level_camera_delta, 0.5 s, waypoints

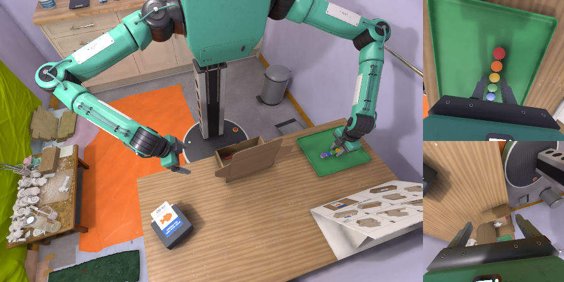R -125 712 378, 47 87 15, -17 -8 98, 100. L 572 872 495, 1 100 -1, 29 -1 -96, 33. Base. Camera 896, -3 84 54, 100 3 0

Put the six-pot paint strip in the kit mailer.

R500500499 L500500500501498500494 B500500500
